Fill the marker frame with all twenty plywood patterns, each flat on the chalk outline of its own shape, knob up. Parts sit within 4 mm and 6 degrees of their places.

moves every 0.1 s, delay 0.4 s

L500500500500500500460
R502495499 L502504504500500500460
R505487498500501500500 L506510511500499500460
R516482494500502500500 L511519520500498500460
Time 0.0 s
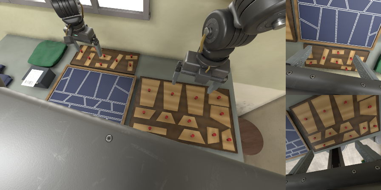C562 R543597308500600500595500470110e596497293 L436617368500600500405500530110e390527336

R530483488500502500500 L516528528500498500460
R541488484500502500500 L519534533500498500463
R547494482500503500500e542497469 L520536535501498500500
R546499482500503500500e540501469 L519537535501498500500
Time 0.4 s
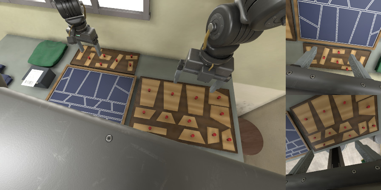C562 R545593307500600500595500469110e597495291 L438620372500600500404500529077e392528337

R542500483499503500500e536504471 L518538533501498500500
R533500486 L517539532501497500500e540534514
R524500490500502500500 L516540532501497500500
R514500495 L515542529501497500500
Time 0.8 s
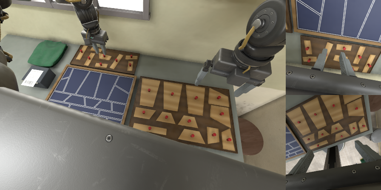C562 R562589300500600501594500465110e612493280 L445634385500600499404500526033e405536346

L513541525501498500500
L509536518501498500500
R499500500 L505527511
L502516504
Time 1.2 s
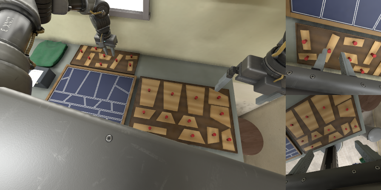C562 R575589295499600500593501463110e626495268 L453653400500600499402500522033e427554353

L500507501
hold
hold
L500501500
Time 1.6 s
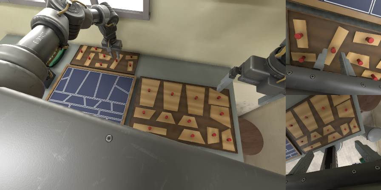C562 R575589295499600500593501463110e626495268 L456665405500600500402500520033e439564352

L500507501
L500515501500500500493
L500517500
L500515501500500500476
hold
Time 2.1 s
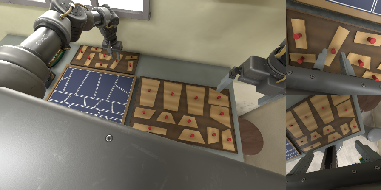C562 R575589295500600500593500463110e626495268 L456666405500600500402500520033e441567352

hold
hold
L500490500
L500479497500501500494
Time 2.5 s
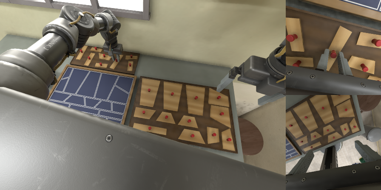C562 R575589295500600500593500463110e626495268 L456672406500600500402500520015e445573350

L500468487500508500500
L500465473500515500500
L500473459500520500500
L500487448499521500500
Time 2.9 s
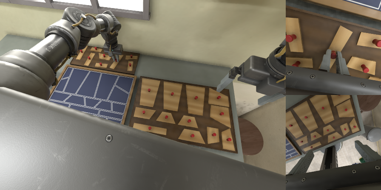C562 R575589295500600500593501463110e626495268 L456671406500600500402500520015e444572351

L501496443499521500500
L501499443499520500500
L501500443499520500500
L501501443499521500500e481497494
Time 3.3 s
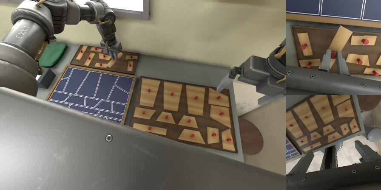C562 R575589295499600500593501463110e626495268 L456658393500600501409499541015e421556351

L501501443499521500500e485497495
L501500443499520500500e488499496
L500500443499520500500e492502497
L501500444499520500500e497503499
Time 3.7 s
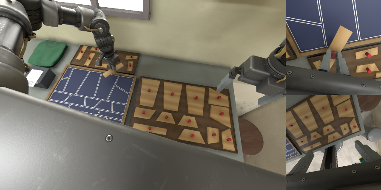C562 R575589295499600500593501463110e626495268 L457657369500600501425499566015e410553348

L500501444499520500500e503504501
L501501445499520500500
L501501444500521500500
L501502444500521500500
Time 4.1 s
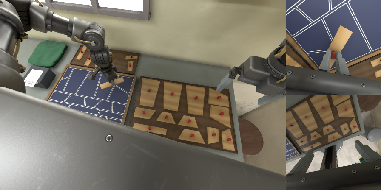C562 R575589295500600500593501463110e626495268 L457658346500600501448499585015e406554347

L501509450499519500500
L501518458499517500500
L500522475500511500500e509536495
L500520490500506500500e496529493
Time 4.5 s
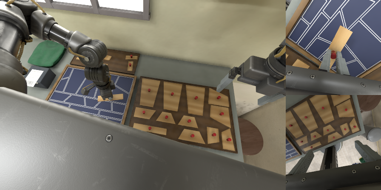C562 R575590295500600500593500463110e626495268 L457658322501600501476499597015e412559349

L499512498
L499505500
hold
hold
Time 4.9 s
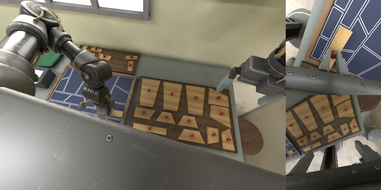C562 R575590295499600500593501463110e626495268 L457664308500600500496500600015e417569348

hold
hold
L500501501
L500503501
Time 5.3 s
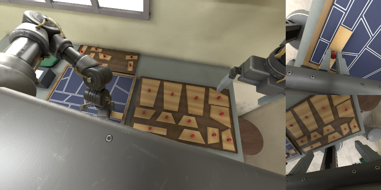C562 R575589295500600500593500463110e626495268 L457667308500600500497500600015e416573347

L500506500
L500506500
L500505500
L500503500500500500511
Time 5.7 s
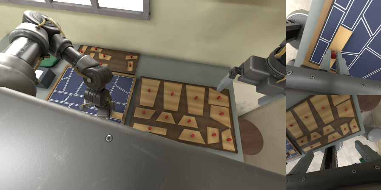C562 R575589295500600500593500463110e626495268 L457668308500600500497500600015e415574347

L500502500
hold
hold
hold
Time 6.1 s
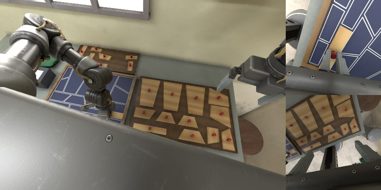C562 R575589295500600500593501463110e626495268 L457670308500600500497500600015e415575346

hold
L500490500
L503480500
L518475499
L535478498500500500507
